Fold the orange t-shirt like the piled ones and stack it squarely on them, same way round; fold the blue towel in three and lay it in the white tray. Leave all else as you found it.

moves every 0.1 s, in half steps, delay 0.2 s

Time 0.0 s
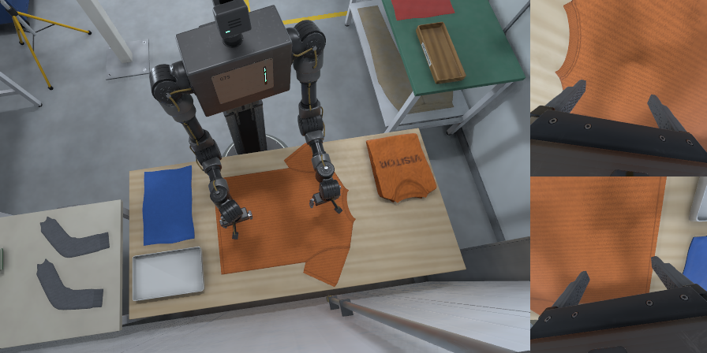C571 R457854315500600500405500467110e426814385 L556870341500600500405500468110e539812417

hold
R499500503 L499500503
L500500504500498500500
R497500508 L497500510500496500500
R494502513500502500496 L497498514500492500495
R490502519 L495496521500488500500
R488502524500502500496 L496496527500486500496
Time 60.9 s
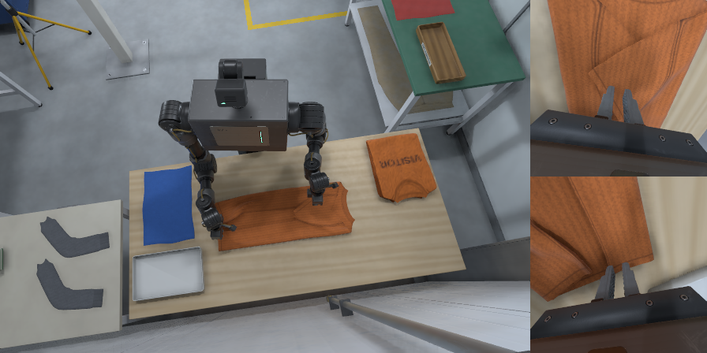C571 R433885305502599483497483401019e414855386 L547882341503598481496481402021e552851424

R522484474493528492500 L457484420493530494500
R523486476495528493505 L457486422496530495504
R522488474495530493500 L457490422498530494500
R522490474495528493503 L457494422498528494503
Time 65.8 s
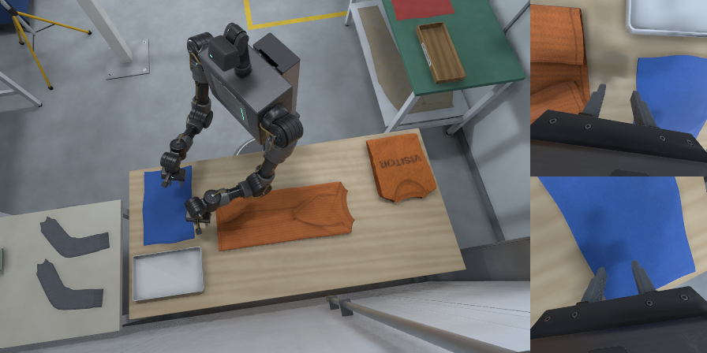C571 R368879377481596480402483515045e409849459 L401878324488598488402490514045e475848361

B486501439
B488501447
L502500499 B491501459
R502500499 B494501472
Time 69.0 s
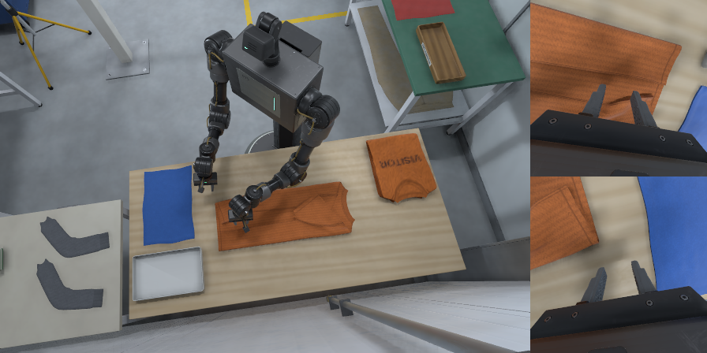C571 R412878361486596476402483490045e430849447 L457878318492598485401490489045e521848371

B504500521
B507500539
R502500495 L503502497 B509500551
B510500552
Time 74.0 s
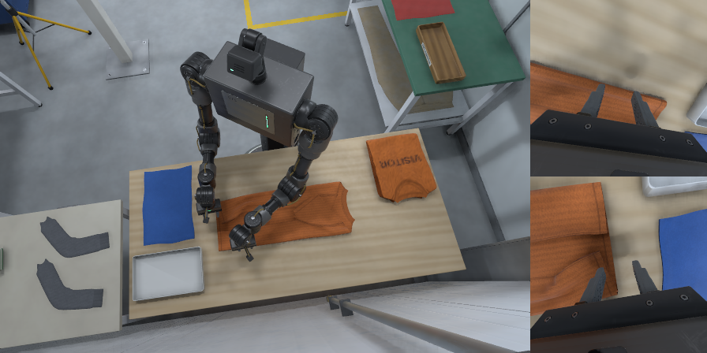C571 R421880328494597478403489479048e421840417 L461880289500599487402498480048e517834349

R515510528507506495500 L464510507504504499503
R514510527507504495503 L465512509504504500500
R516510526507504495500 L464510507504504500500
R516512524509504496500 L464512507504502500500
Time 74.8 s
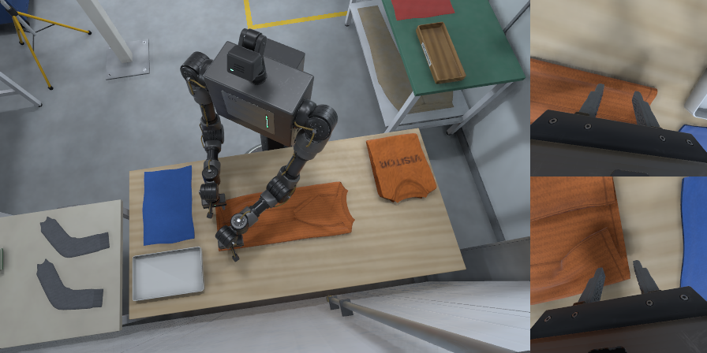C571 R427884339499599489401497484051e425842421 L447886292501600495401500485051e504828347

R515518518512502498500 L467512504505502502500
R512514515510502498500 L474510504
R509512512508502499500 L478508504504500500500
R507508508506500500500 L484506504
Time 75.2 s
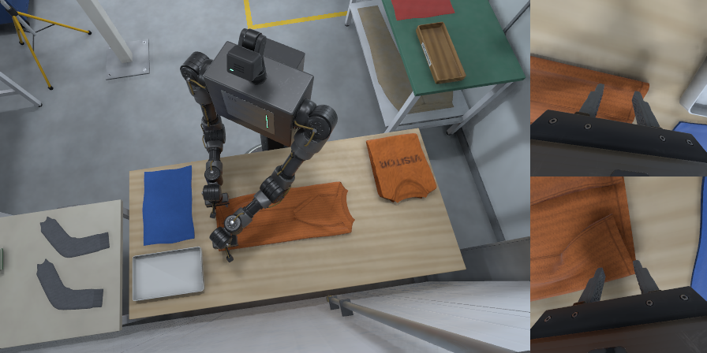C571 R430888342500600497401500486051e427842421 L440888293500600498401500486051e498824346

R504504505 L489502500503500501500
hold
hold
hold
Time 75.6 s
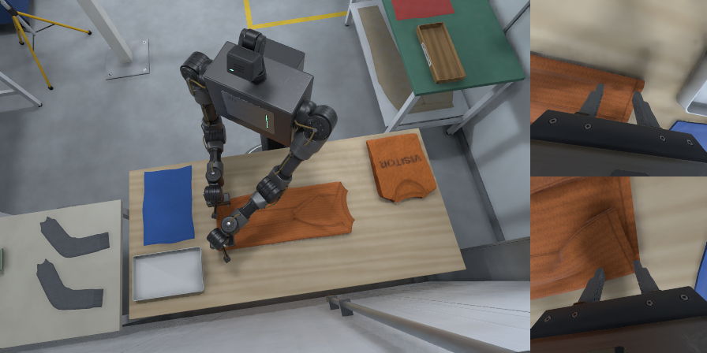C571 R431889343500600500401500486051e427842421 L438889293500600500401500486051e495822345

R500502500 L500502500
R500506500 L500506500
R500508500 L500508500
R501510502 L500510500
R501510502 L500510500
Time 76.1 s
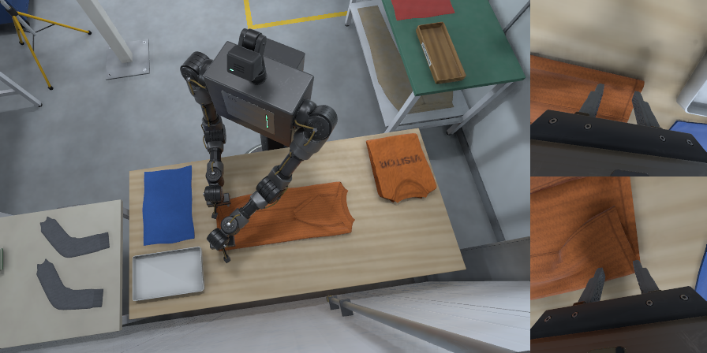C571 R431890343500600500401500486051e427842421 L438890293500600500401500486051e495822345

R498512501 L500510500
R498510501 L500510500
R498510501 L498512501
R500510500 L498512501
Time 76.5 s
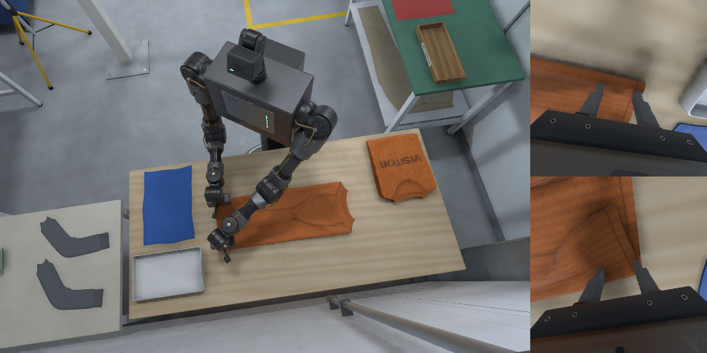C571 R431892343500600500401500486051e427842421 L438892293500600500401500486051e495822344

R500512500 L500512500
R500512500 L500510500500500500497
R500512500 L500510500500500500509
R498510501 L500510500
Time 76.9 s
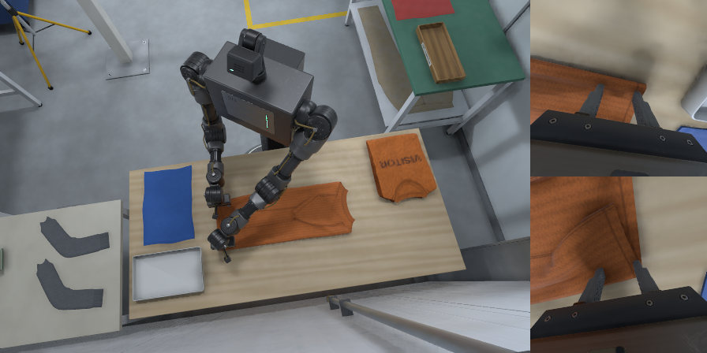C571 R431894343500600500401500486051e427842421 L438894293500600500401500486051e494821344

R498510501500500500497 L500512500
R498510501 L500512500
R500500500 L500500500
R500498500
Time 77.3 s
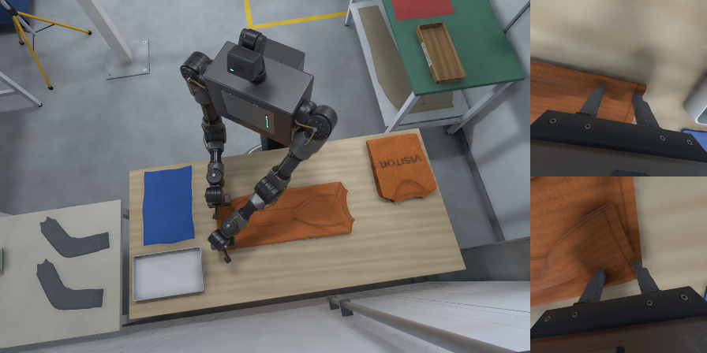C571 R431896343500600499401500486048e427842421 L438896293500600500401500486050e493820343

hold
hold
R500500500500500500503
hold
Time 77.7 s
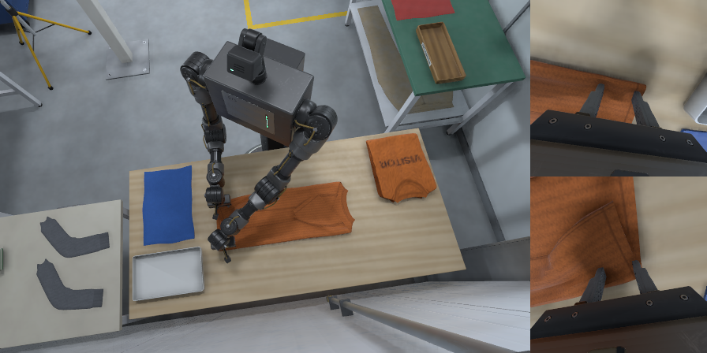C571 R431896343500600500401500486048e427842421 L438896293500600500401500486050e493821344

hold
hold
R500500500500500500497
hold
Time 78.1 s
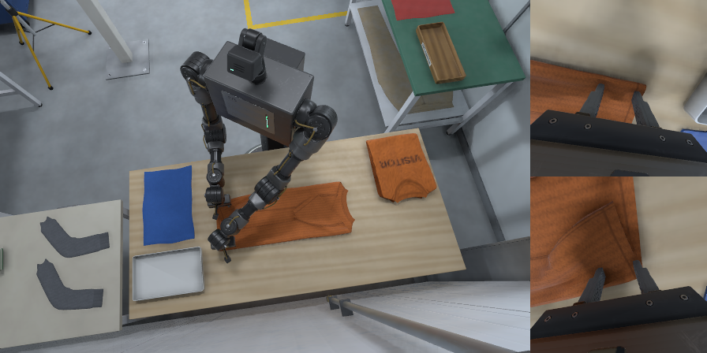C571 R431896343500600500401500486051e427842421 L438896293500600500401500486050e493821344

R500502500 L502502499
R500504500 L502504499
R500506500
L500506500
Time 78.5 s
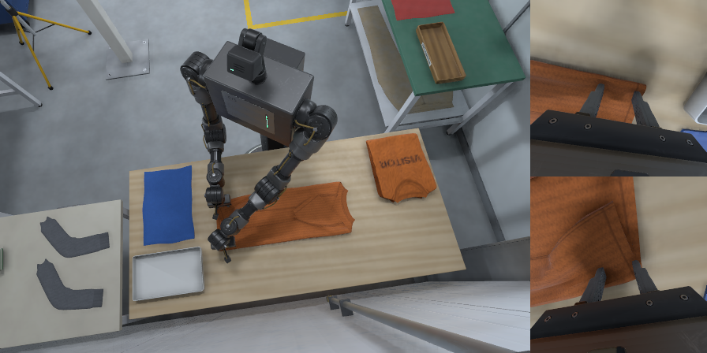C571 R431896343500600500401500486048e427842421 L438896293500600500401500486050e493821344

R500504500502500499503
hold
R500506500
R500506500500500500494 L502504499500500500495
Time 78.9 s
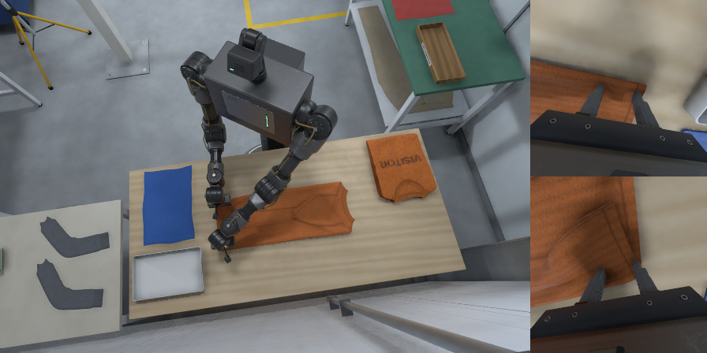C571 R431896344500600500401500486051e427842421 L438896293500600500401500486050e493821344

hold
R504506500500500500493 L504506500500500500490
R507506502 L506506500
R507506502500500500495 L507506502500500500495
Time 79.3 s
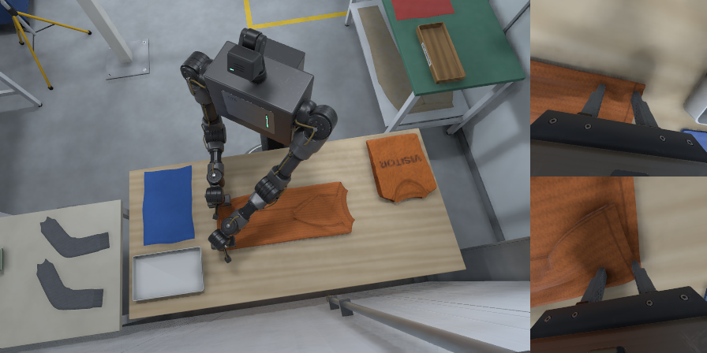C571 R431896343500600500401500486040e427842421 L438896293500600500401500486041e494821344

R507506502 L509506501
R507506502502500499495 L507506502502500499494
R507506502 L509506501
R507506502501500497494 L507506502501500497495
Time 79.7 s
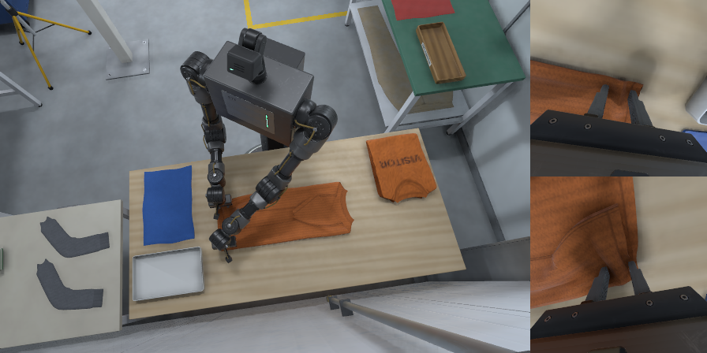C571 R432896344499600499401499486031e427842421 L439896293499600499401499486031e495822344

R507506502 L509506501
R507506502500500500494 L510508503500500500494
R507506502 L510506503
R507506502500500500495 L510506503502500499494
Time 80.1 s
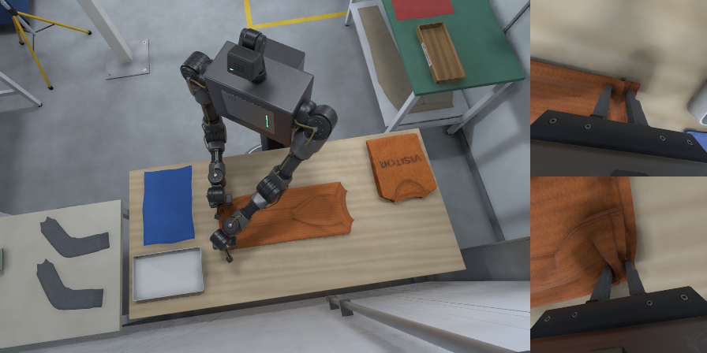C571 R433896344500600500401500486021e428842421 L440896293500600500401500486021e496823345

R509506501 L509508501
R509506501502500499494 L509508501501500497493
R507506502 L509506501
R507506502502500499496 L509506501500500500495
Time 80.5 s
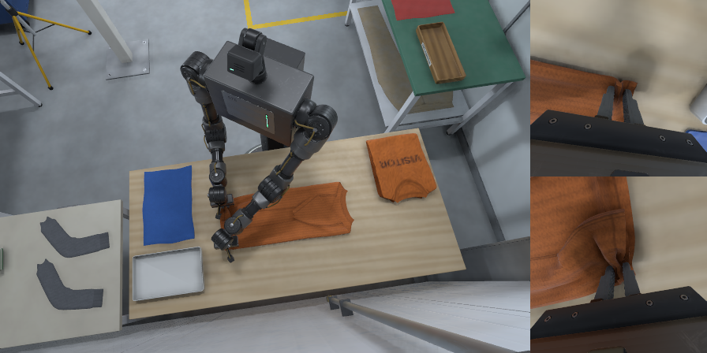C571 R434896344500600499401499486012e428842421 L441896294499600500401499486013e497824345

R508506503 L509506501
R510506503 L509506501
R510506503 L509506501
L509506501501500497500
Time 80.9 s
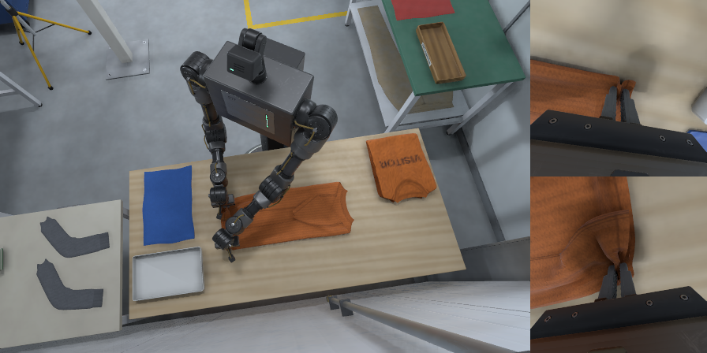C571 R435896344500600500401499486008e428842421 L442896294499600499401499486009e498825346

R505506502 L509506501
hold
L504508500
R503504501
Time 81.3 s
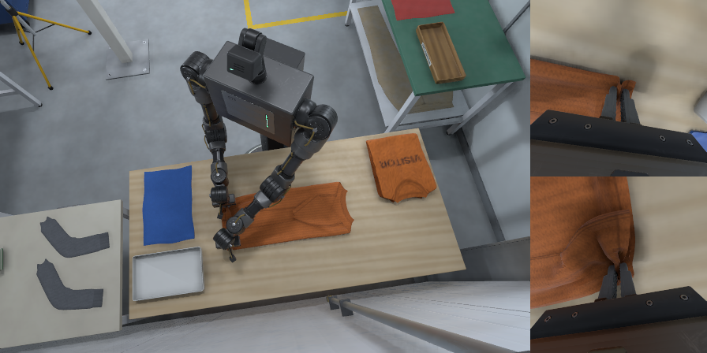C571 R436896344500600500401500486008e428842422 L443896294500600500401500486009e499826346

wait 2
L503504501
R503492501e503488503 L503494501e500488500
R503476501e503472503 L503480501e500472500
R502458499e501458502 L502460499e500458500
R500444500e500454500 L500444500e503456501
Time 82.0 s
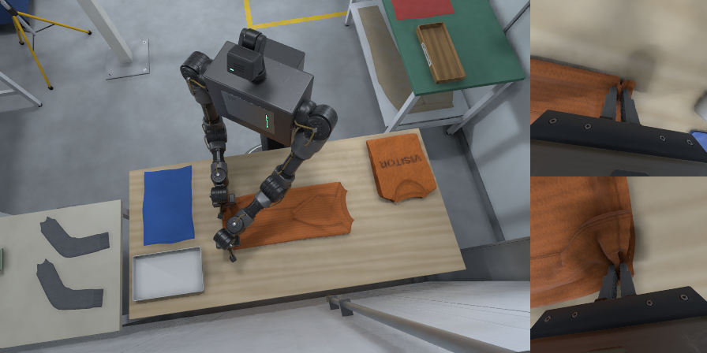C571 R437895344500600500401500486008e429840422 L444895294500600500401500486009e499824347

R500446500e500454500 L500446500e503456501
R500450500e501454502 L500450500e500456500
R500458500e501456502 L500456500e500454500
R500458500e499456503 L498456501e500454500
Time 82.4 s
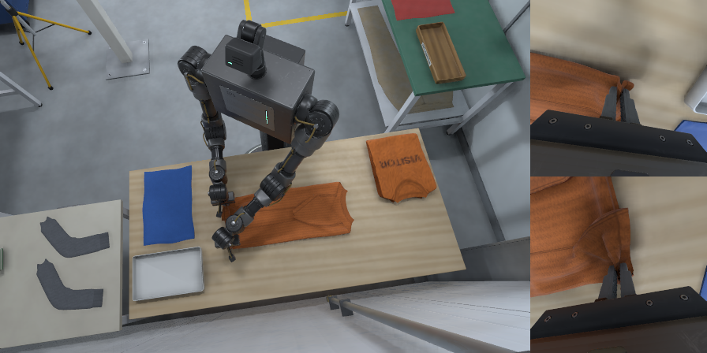C571 R437885344500600500401500486008e429831422 L444885294500600500401500486009e499815347

R500456500e498456501 L498456501e500454500
R500456500e498456501 L500456500e500454500
R500462500e501456502 L500460500e498454501
R500474500e501460502 L500474500e497458499
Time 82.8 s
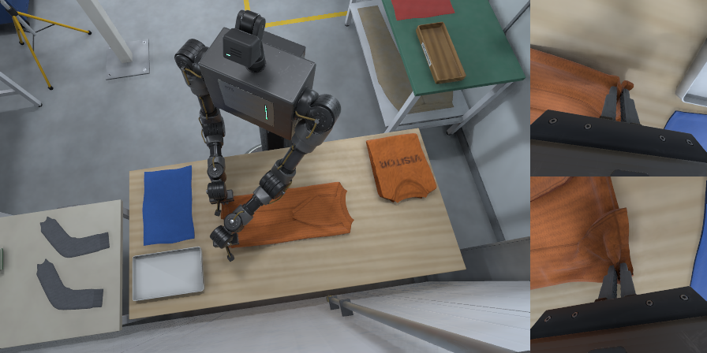C571 R437876344500600500401500486008e429822422 L444876294500600500401500486009e499806347

Re501476502 L500488500e497474499
hold
hold
hold
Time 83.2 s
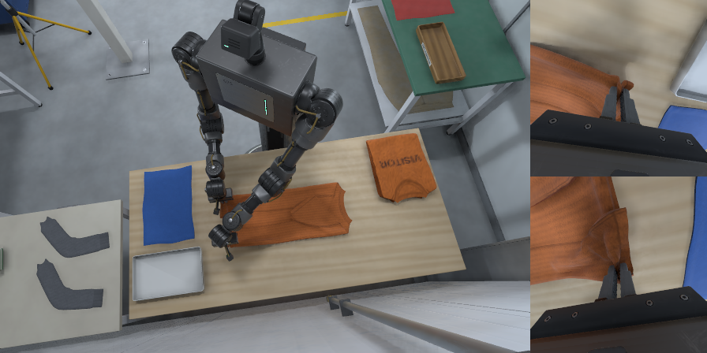C571 R437872344500600500401500486008e429817422 L444872294500600500401500486009e499800346

hold
hold
R500496500497500499500 L500494500
R500492500496500500500 L500490500498500501500
R499482503494500500500 L500480500
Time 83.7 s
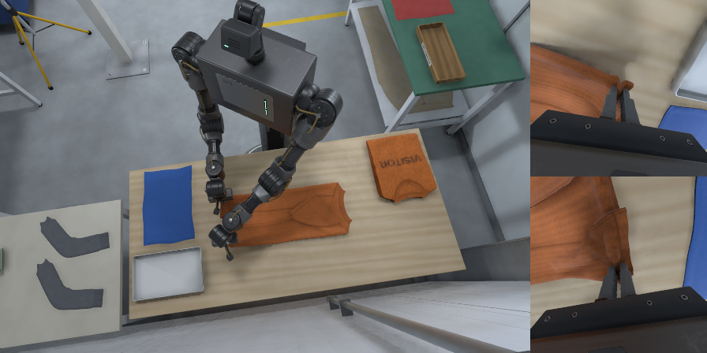C571 R437871344500600500401500486008e429817422 L444871294500600500401500486009e499801346

R499474503492500501500 L499470503498500501500
R499464503490500502500 L498458501496500500500
R499456503485500501500 L499450503494500500500
R499446503483500500500 L500440500492500501500
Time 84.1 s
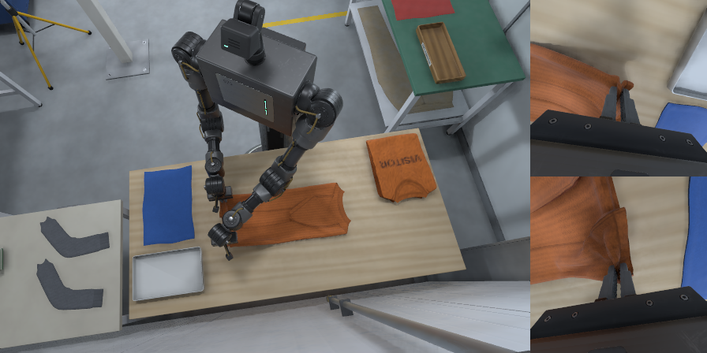C571 R436867345500600494401499486008e428817425 L444866294500600498401499486009e500802348

R499440503481500501500 L500434500493500503500
R499438503481500501500 L500432500493500503500
R499438503480500499500 L498432501493500505500
R498438501480500499500e479502519 L500434500491500505500
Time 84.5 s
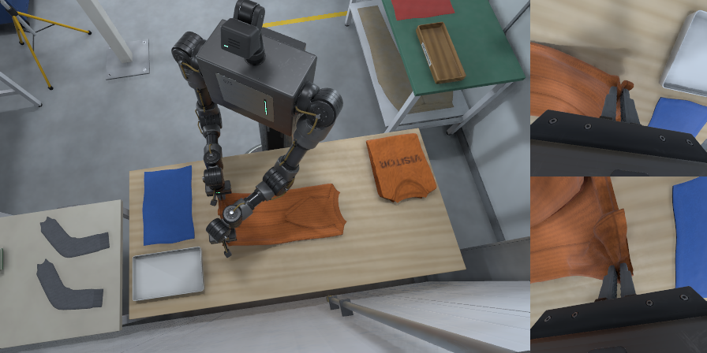C571 R436855345499598482401497486008e425818430 L444853294498600493401497486009e504804348

R499436498480500499500 L499436498491500505500
R501436497480500499500 L499436498491500505500
R503436497480500499500 L499436498490500506500
R501438497480498499500 L501438497490500506500
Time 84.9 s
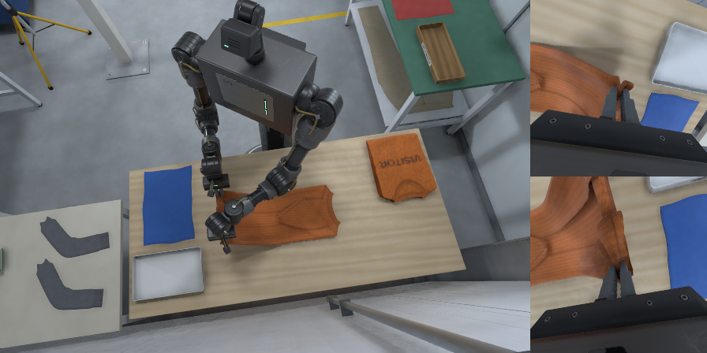C571 R436843345500595468401496487008e421819433 L443840294494599487401492486009e506805347

R501436497480498497500 L502438499490500508500
R503436497480500497500 L501438497490502512500
R505434496480500497500 L503438497489502515500
R505434496480500497500 L503440497487502516500
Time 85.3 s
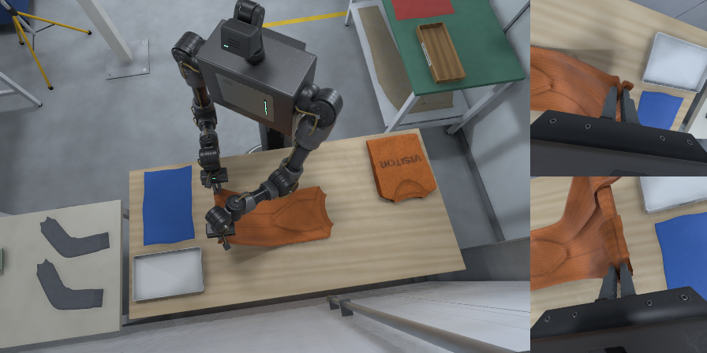C571 R437830344501590456401495487008e419819435 L444828294488597480402485487009e509805346

R503436497480500497500 L503442497487500516500
R503442497482500498500 L504448499489500515500
R503448497484498498500 L503454497491500516500
R503456497487500499500 L503462497491502514500
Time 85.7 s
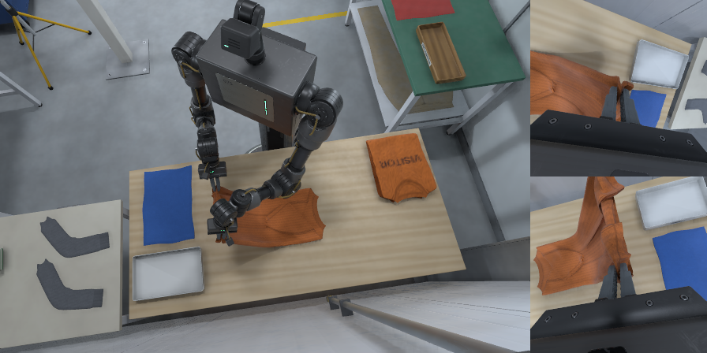C571 R437818344503583444401495488008e417819434 L444817293478593472404474490009e511806346

R501466497489500498500 L504470499492502512500
R499476498 L502480499
R502484499495500498500 L499486498498500505500
hold
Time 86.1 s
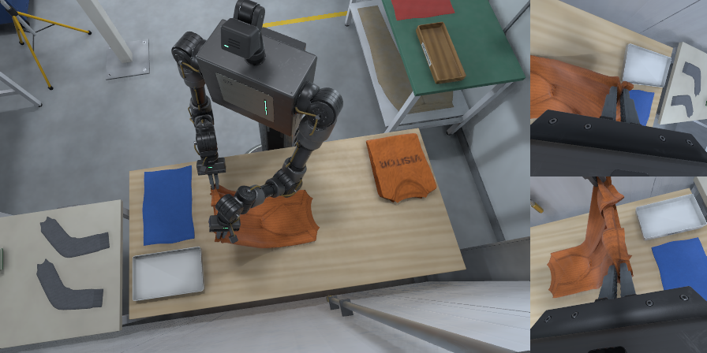C571 R438810343504578438401495487008e417818433 L445810293470590467406466492009e512807348

L500498500
hold
hold
hold
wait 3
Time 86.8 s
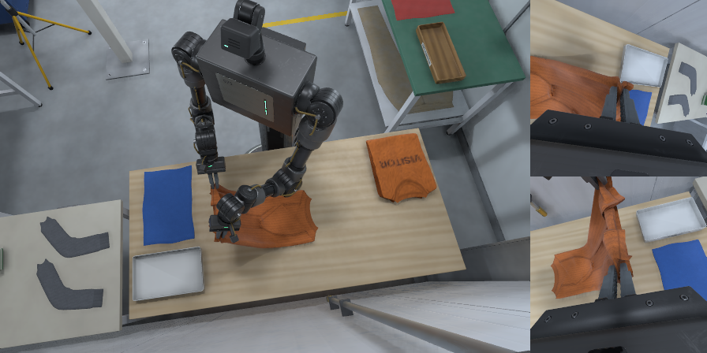C571 R438810343504578437401496488008e417818433 L445810293469589467407465492009e512807348

L502502499
R503502501 L504504500
R507508502503500501500 L509508501
R513512501 L511510502
R518516502504500500500 L516514502502500499500
R520518503504500500500 L520520503
